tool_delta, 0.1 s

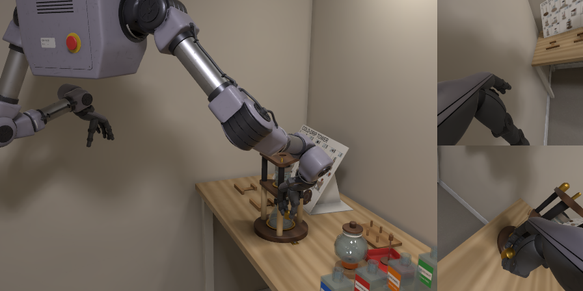R 213 562 1192, -1 100 -1, -44 0 90, 18, tips 14 31 124, 22 64 125, 5 65 125, -12 43 56, -28 40 51. L -470 416 1558, 1 100 0, -47 0 -88, 96, tips 15 12 123, 26 -105 124, 5 -106 125, -16 -106 122, -40 -102 103. Base. Camera 706, 0 27 96, 100 1 0

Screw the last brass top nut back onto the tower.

R491500445500501480486t502514496i499493498m500492497r500500500l500500500 L500500500500500500500 B500500500
